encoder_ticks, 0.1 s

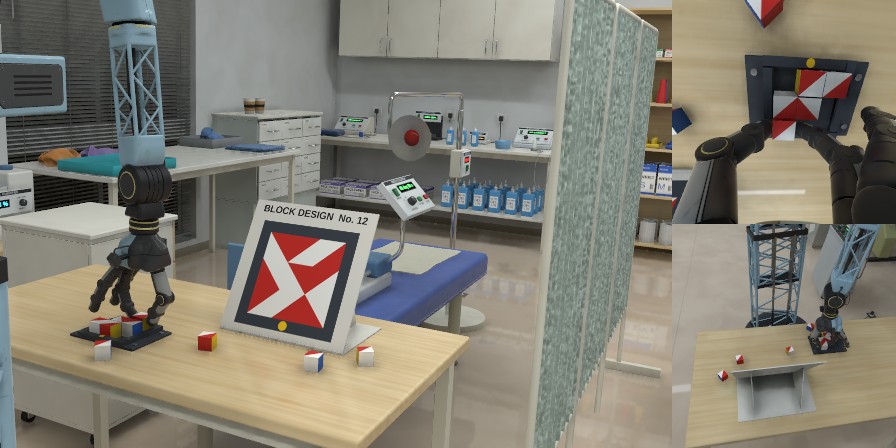R joints -2 72 -7 112 -62 -10 -14, 563 -23 45, 1 5 -100, 24 97 5, 26, tips 0 -26 176, 30 106 170, 0 23 178, -30 105 171. Torso joints 770. Camera -815 -767 559, 95 23 -20, 24 -97 3
2022,2870,1973,3321,1341,1933,1887,26,0,-26,176,30,106,170,0,23,178,-30,105,171,770

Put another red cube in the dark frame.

2019,2874,1970,3319,1345,1929,1886,11,0,-22,175,30,105,171,0,17,176,-30,105,171,770
